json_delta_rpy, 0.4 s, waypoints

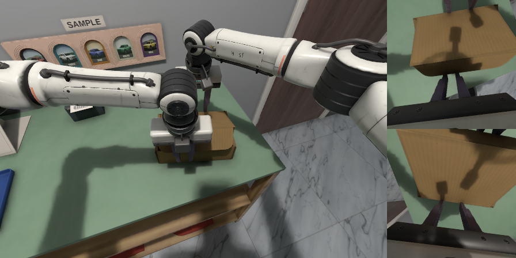R 603 -31 852, 15 1 -99, -4 100 0, 50. L 409 14 844, 13 0 -99, 3 -100 0, 24. Base. Head -2 50. Camera 144 -3 1281, 64 -2 -77, -4 -100 0

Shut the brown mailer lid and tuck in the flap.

{"right": {"position": {"x": -3.5, "y": -0.1, "z": -15.1}, "rotation": {"roll": -0.2, "pitch": 0.3, "yaw": 0.2}}, "left": {"position": {"x": 32.0, "y": 1.0, "z": 4.6}, "rotation": {"roll": 0.3, "pitch": -0.8, "yaw": 0.2}}}
